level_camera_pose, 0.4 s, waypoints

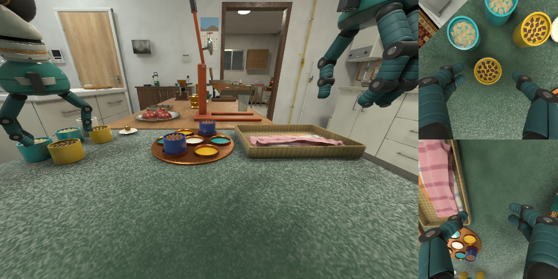R 217 14 234, 0 100 0, 1 0 -100, 71, tips 0 -45 145, 12 44 146, -12 44 147. L -350 105 312, -15 98 16, 68 -1 74, 83, tips 0 51 146, 12 -49 147, -12 -50 147. Base. Head 0 22. Camera 182, 0 38 93, 100 0 0
R554503308500600500501500400071t500500500i500500500m500500500 L413526328485598516568499574083t500500500i500500500m500500500 B500500500 E500500

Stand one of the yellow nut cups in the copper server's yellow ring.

R554503308500600500501500400072 L413537328485598516568499574084 E501499
